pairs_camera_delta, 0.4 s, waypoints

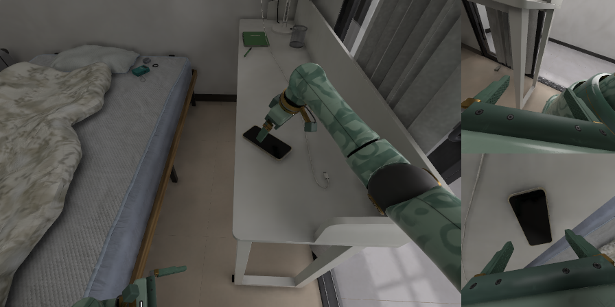R 131 -79 667, -23 43 87, -70 55 -45, 104. L -117 363 537, 87 5 48, 28 75 -59, 110. Camera 1287, 0 -65 -76

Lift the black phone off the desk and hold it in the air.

R: position x=-6 y=+9 z=+25 rotation rx=+0.1 ry=-0.7 rz=+0.2 | L: position x=+0 y=+0 z=+0
